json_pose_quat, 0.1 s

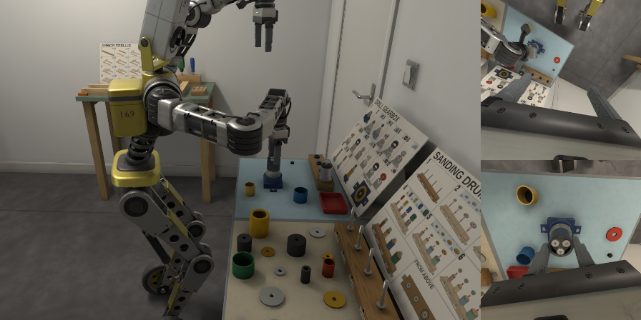R 403 -214 103, 0 0 -100, 0 100 0, 45. L 401 -47 452, 0 0 -100, 0 100 0, 110. Base. Camera 38 -1248 613, 21 88 -43, 97 -23 0
{"right": {"position": [0.403, -0.214, 0.103], "rotation": [0.000, -0.001, -1.000, 0.000], "gripper": 0.045}, "left": {"position": [0.401, -0.047, 0.452], "rotation": [0.001, 0.000, 1.000, -0.001], "gripper": 0.110}, "base": [0.000, 0.000, 0.000]}

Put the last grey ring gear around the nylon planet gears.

{"right": {"rotation": [0.000, 0.003, -1.000, 0.000], "gripper": 0.058}}
